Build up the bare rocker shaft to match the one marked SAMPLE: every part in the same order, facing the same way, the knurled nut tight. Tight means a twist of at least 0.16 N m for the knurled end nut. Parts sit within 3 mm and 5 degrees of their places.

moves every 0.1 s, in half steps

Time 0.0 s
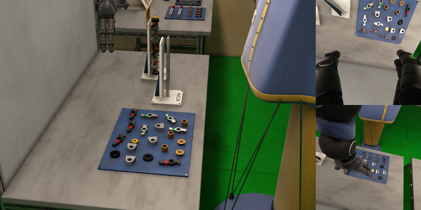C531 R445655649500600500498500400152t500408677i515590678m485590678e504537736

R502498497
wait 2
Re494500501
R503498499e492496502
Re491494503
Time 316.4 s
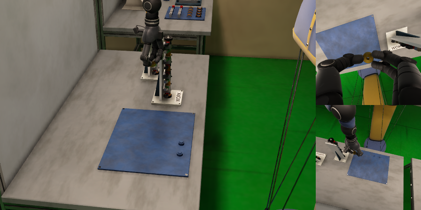C531 R488684660499600499542501591018t500477659i515517660m485518660e545547735

R529420572502454497500
R530424578502456497500e571480564
R531432583501456498500e578492566
R534444590501460498500
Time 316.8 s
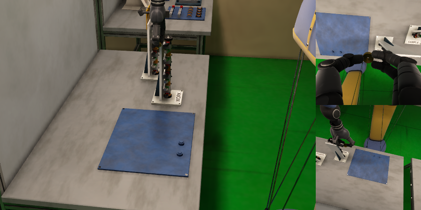C531 R494670675499600500513501599018t500477659i515517660m485518660e562540749

R535456593501464498500
R537470599501468498500
R540482599501472498500e581506551
R536494594501476498500e574510544
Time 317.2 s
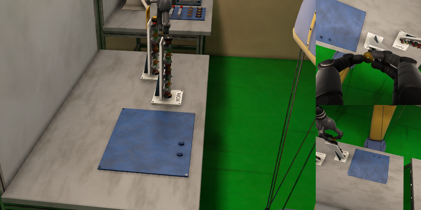C531 R502664697500600499488501599018t500477659i515517660m485518660e581540762

R531506580503480499500e562518536
R521520548503488499500e531518518
R509526516
R500520500
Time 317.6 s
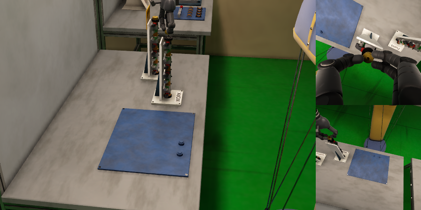C531 R506669709500600500478500598018t500477659i515517660m485518660e589543767

R499510497
hold
hold
hold
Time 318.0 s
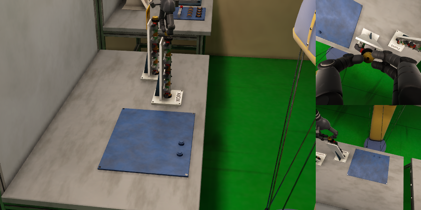C531 R506670709500600500479500598018t500477659i515517660m485518660e588543767

hold
R502496497
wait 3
R502496497
hold
hold
R503498495i500498500m500496498
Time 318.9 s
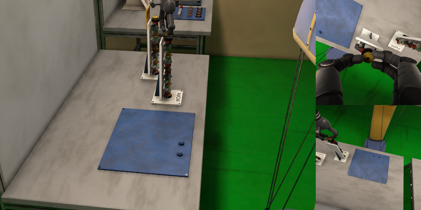C531 R506670709500600500479500598018t500477659i515517660m485518660e588543767

R503500495
R503500495
hold
hold
hold
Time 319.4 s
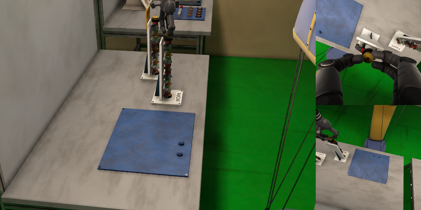C531 R506670708500600500479500598018t500477659i515517661m485519660e588544767

R503496499
R502496501
hold
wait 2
Rt500506497i500497498m500494497
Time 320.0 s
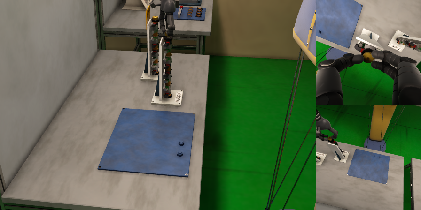C531 R506670709500600500479500598018t500477659i515517661m485519660e588544767

R502498497
R502500497t500507497i500496498m500493497
R504502498
R504504498
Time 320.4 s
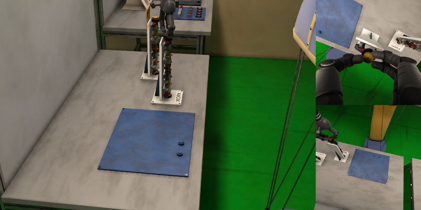C531 R506670708500600500479500598018t500477659i515517661m485519660e588544767

R501496498
hold
hold
hold
hold
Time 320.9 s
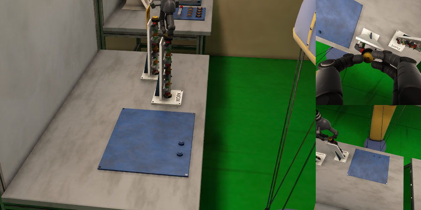C531 R506670709500600500479500598018t500477660i515517660m485518660e588544767

hold
R502496497
R502498497
hold
R501500498
R501500498
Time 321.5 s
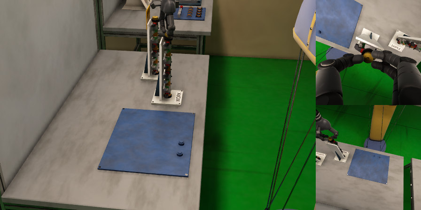C531 R506671709500600500479500598018t500477660i515517660m485518660e588544767

hold
R502498497
R502500497
hold
hold
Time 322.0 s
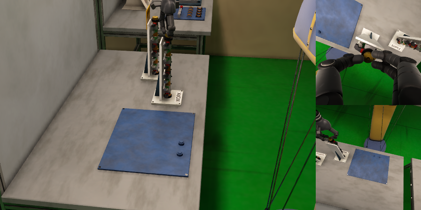C531 R506671709500600500479500598018t500477659i515517661m485519661e588544767

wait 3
R501500498
R501500496
R502500497
hold
R504500498
hold
R504498498
R504496498
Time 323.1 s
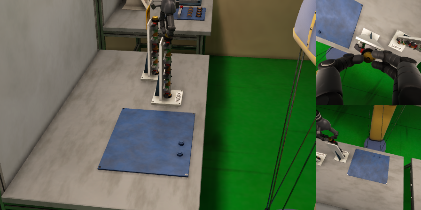C531 R506671709500600500479500598018t500477659i515517661m485519661e588544767

R502496497
hold
R502498497
hold
R504500498i500496499m500492496
R502500497
hold
R503498495
R501496498
hold
R501498498
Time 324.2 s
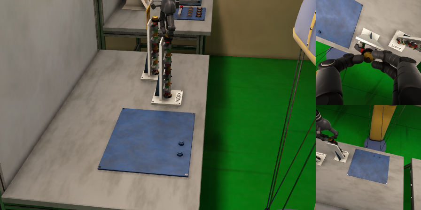C531 R506671709500600500479500598018t500477660i515517661m485519661e588544767

R501500498
hold
R501502498
R500500500
R503498499
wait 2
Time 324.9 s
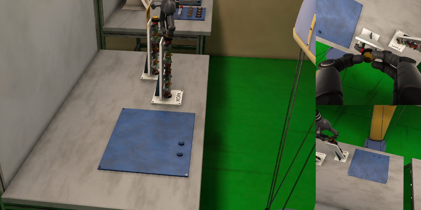C531 R506671709500600500479500598018t500477659i515516661m485519661e588545767

hold
R504500498
hold
R504496501
hold
R507496500
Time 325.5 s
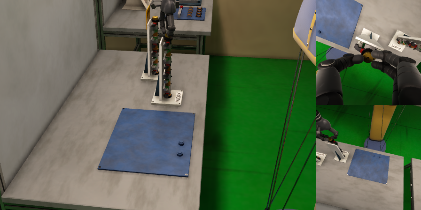C531 R506671709500600500479500598018t500477660i515516661m485518661e589545767

R507494497
R505494496
R504496498
R504498498
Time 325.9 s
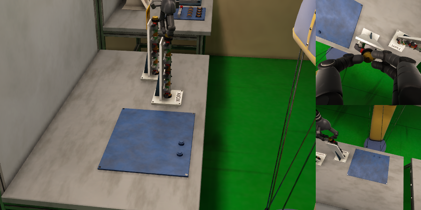C531 R506671709500600500479500598018t500477660i515516661m485519661e589545767

R504500498
R502502497
hold
R505500496m500492495
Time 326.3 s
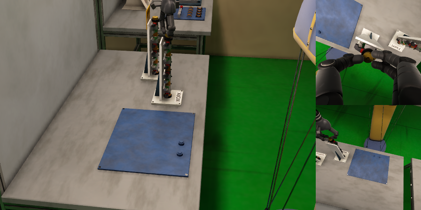C531 R506671709500600500479500598018t500477660i515516661m485519661e588545767

R505498496
R503498495
hold
R501498496
hold
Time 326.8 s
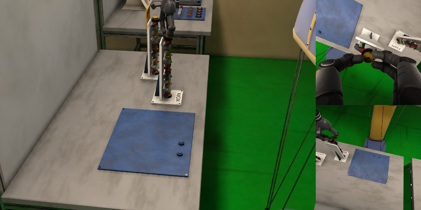C531 R506671709500600500479500598018t500477659i515517661m485519661e588545767

R502500497
hold
R499498494
R501498496
R502498497
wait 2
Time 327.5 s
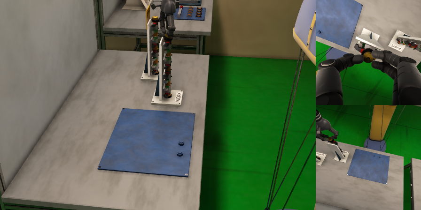C531 R506671709500600500479500598018t500477659i515517661m485519660e588545767

R502500497
hold
R501498496
R499496497
R501498498
hold
R501500498
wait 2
R498498499
R500498500
R501498498
R504498498
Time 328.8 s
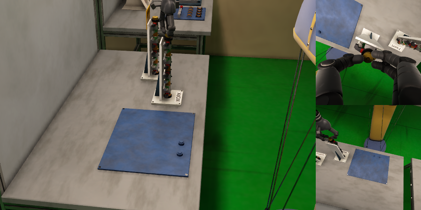C531 R506671709500600500479500598018t500477659i515516661m485519660e588545767

R504500498
hold
R500498500
R502496501
R500496500
R501494503
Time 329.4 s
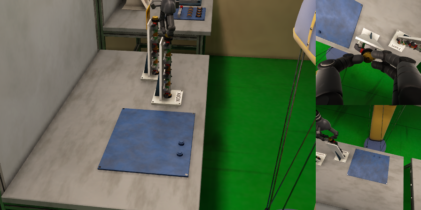C531 R506671709500600500478500598018t500477660i515516661m485518660e589545767

R503494499
hold
R504498498
hold
R504500498
hold
R503500499
R503498502
R506496499
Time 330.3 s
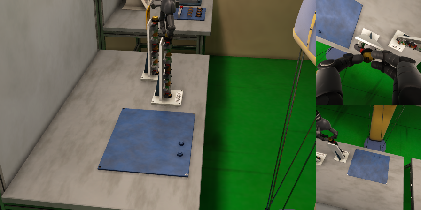C531 R506671709500600500479500598018t500476660i515515661m485518660e589545767

R507496497
R505498496
R505500496
hold
R504502498
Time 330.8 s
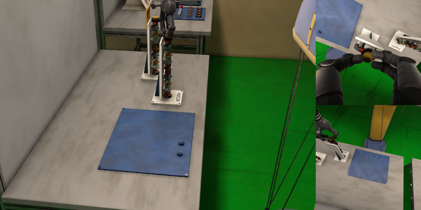C531 R506671709500600500479500598018t500477660i515516661m485518660e589545767

R507500497
R507498497
R504498498
hold
R502500497
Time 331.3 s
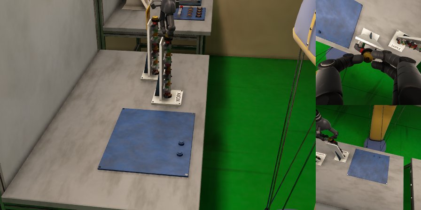C531 R506671709500600500479500598018t500477660i515516661m485518660e589545767

hold
R504500498
R507498497
R505496496
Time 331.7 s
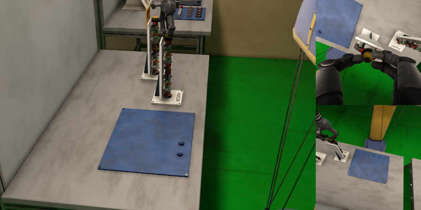C531 R506671709500600500479500598018t500477660i515516661m485518660e589545767

R502498497
hold
R501500496
hold
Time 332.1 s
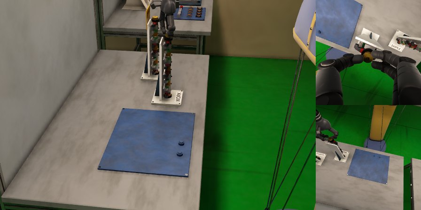C531 R506671709500600500479500598018t500477660i515516661m485519660e588545767

R503498495
R504496493
R503496495
R502498497
hold
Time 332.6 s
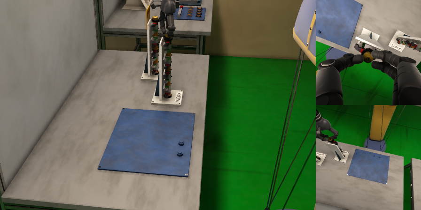C531 R506671709500600500479500598018t500477660i515516661m485519660e588545767

R502500497
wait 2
R503496495
Rt500507496m500493497
R502498497
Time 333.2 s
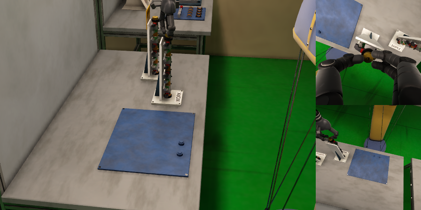C531 R506671709500600500479500598018t500477660i515517661m485519660e588545767

R501500498
hold
R502500497
R502498494
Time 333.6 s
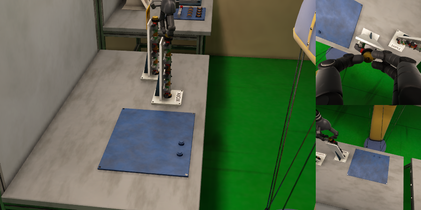C531 R506671709500600500479500598018t500477660i515517661m485519660e588545767

R502496494
R502496497
R501498498
hold
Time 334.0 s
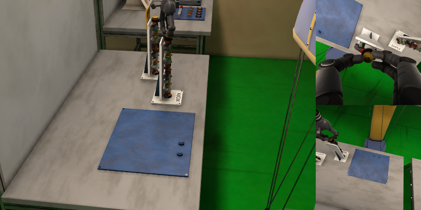C531 R506671709500600500479500598018t500477660i515517661m485519660e588545767

R501500498
hold
R501500496
R500498493
R499496494
R501498498
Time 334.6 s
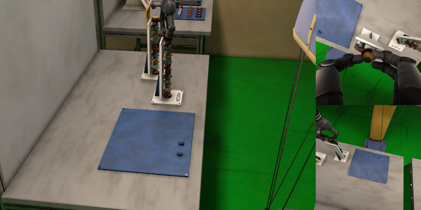C531 R506671709500600500479500598018t500477660i515517661m485519660e588545767

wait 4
R499496497
hold
R501496496
R502498497
hold
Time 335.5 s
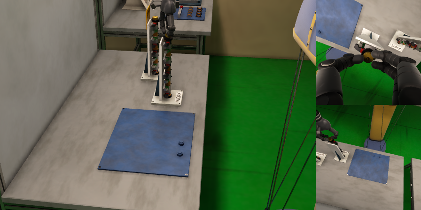C531 R506671709500600500479500598018t500477660i515516661m485519660e588546767

R502500497
R501500496
R498496496
R499496497
R501498498
hold
R501500498
Rt500508495i500496498m500494498
hold
R498498499
R500496500
R501498498
hold
R503500499
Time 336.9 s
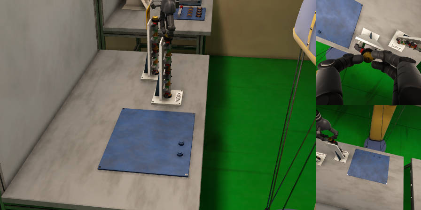C531 R506671709500600500479500598018t500477660i515516661m485519660e588546767

hold
R501496498
R500496500
hold
R503498499
hold
R504500498
R503500499
R500498500
R501496503
R503498499
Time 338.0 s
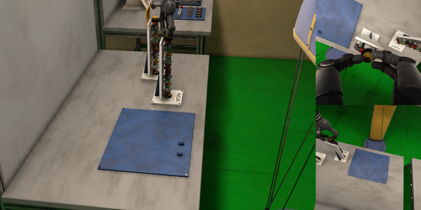C531 R506671709500600500479500598018t500476660i515516661m485518660e589546767

hold
R504500498
hold
hold
R503500499
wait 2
R503500499500512500500
R504500501500538500500
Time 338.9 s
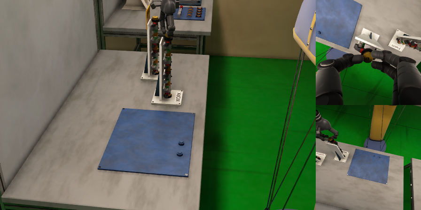C531 R506671709500600500482500598018t500476659i515516661m485518660e589546767

R504498501500558500500
R504498501500564500500
R506500499500564500500
R506498499502566501500m500495499
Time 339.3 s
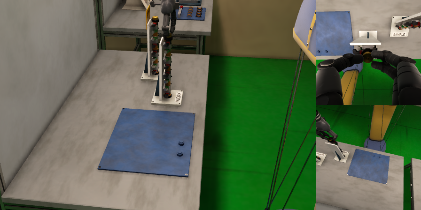C531 R506671709500600500521500598018t500476659i515516661m485518660e590548768

R506498499502566501500
R506500499500564500500
R506498499500564500500
R506498499500566500500
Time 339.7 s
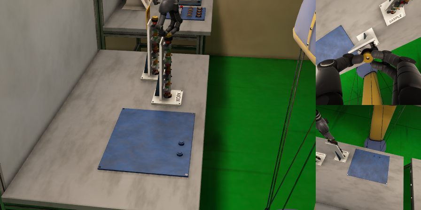C531 R507671709500600500569500573018t500476660i515516661m485518660e590551769

R507498497500566500500
R507500497500566500500
R505498496500564500500
R505498496500566500500
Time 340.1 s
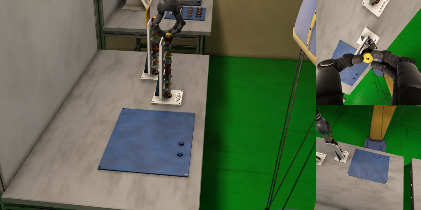C531 R507671709500600500595500531018t500476659i515516661m485518660e591553769

R505498496500566500500
R505498496500564500500
R505500496502564501500
R505498496502566501500
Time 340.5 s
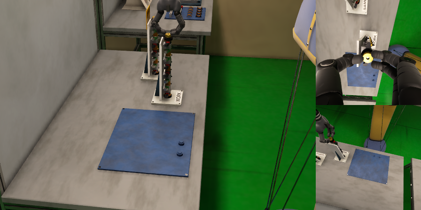C531 R507671709500600500598500482018t500476659i515516661m485518660e591555769

R503498495500564500500
R503498495500564500500
R503498495500564500500
R503498495500564500500
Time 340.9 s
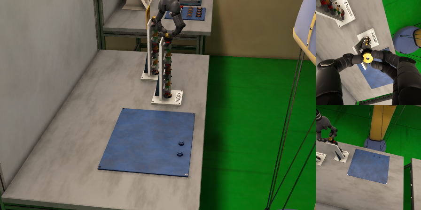C531 R507671709500600500579500438018t500476659i515516661m485518660e591556770

R503498495500564500500
R503498495502564501500
R501498496502564501500
R501498496500562500500
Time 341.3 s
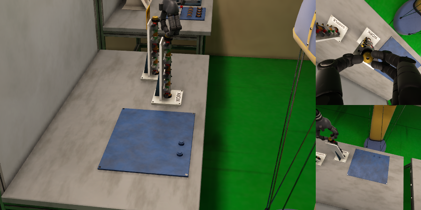C531 R507672708500600500540500408018t500476659i515516661m485518660e591558770

R501498496500562500500
R501496496500564500500
R501498496500566500500
R499498497502564501500
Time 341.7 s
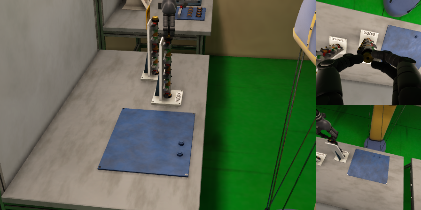C531 R507672708500600500499500400018t500477659i515516661m485518660e591560770

R499498497502562501500
R499498497499564502500
R499498497499566502500
R499498497500564500500
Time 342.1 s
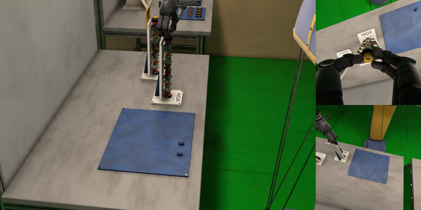C531 R507672708500600500446500416018t500477659i515516661m485518660e592561770

R498496499500564500500
R498498499502564501500
R498498499502564501500
R498498499500564500500
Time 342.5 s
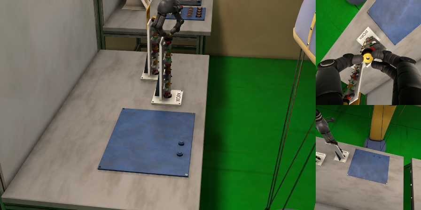C531 R507672708500600500416500445018t500477659i515516661m485518660e592563770

R497498501500564500500
R497498501500564500500
R499496502500564500500
R499498502502564501500
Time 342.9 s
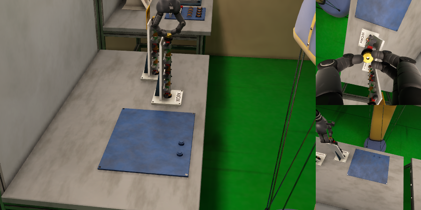C531 R506672708500600500400500497018t500477660i515516661m485518660e592564770

R499498502502564501500
R499496502499564502500
R499498502499556502500
R501498503500532500500
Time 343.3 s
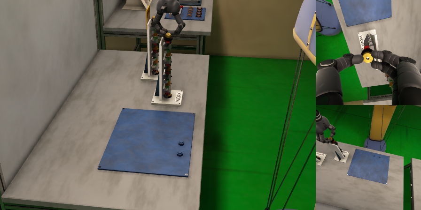C531 R506672708500600500410500543018t500476659i515516661m485518660e592566770

hold
hold
R501496498500500500500
hold
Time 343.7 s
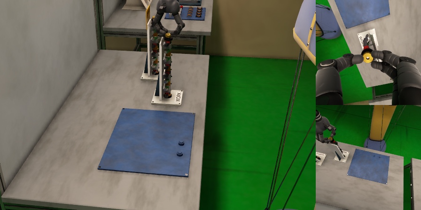C531 R506672708500600500412500547018t500476660i515516661m485518661e592566770

hold
hold
R502496497500500500500
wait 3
R501496498t500507496i500498499
R500498500502492501500t500503498i500499499m500498499
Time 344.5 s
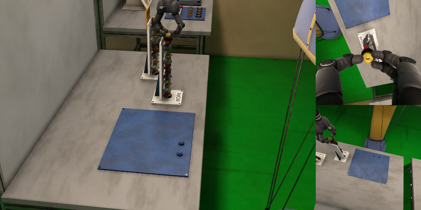C531 R506672708500600500412500547018t500476660i515516661m485518661e592566770

R500498500502466501500t500499500i500501500m500501500e497482501
R502498501500440500500t500498500i500502500m500502500
R502498501500424500500t500497500i500504500m500504500
R503498499500414500500t500496500i500505500m500505500
